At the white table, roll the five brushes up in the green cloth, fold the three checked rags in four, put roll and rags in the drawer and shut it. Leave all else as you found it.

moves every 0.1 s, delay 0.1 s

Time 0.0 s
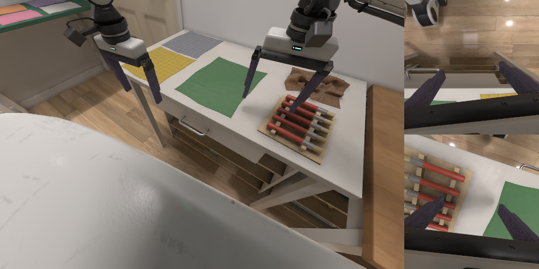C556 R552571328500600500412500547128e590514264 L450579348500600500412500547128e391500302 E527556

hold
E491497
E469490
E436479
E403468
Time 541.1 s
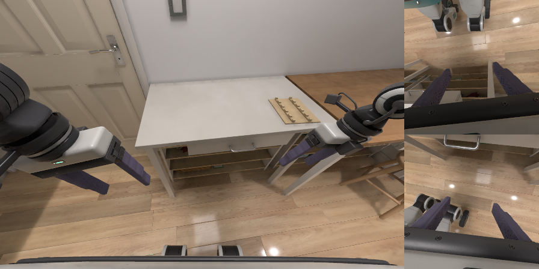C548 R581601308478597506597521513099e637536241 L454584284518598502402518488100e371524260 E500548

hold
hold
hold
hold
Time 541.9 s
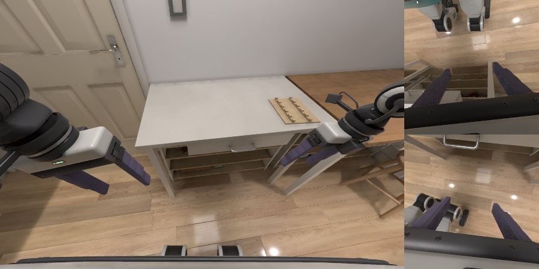C548 R581601308478597506597521513099e637536241 L454584284518598502402518488100e371524260 E500548

hold
hold
hold
hold
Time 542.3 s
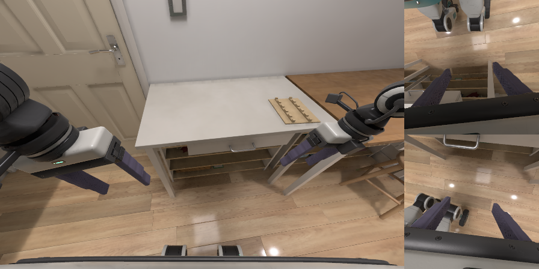C548 R581601308478597506597521513099e637536241 L454584284518598502402518488100e371524260 E500548

done
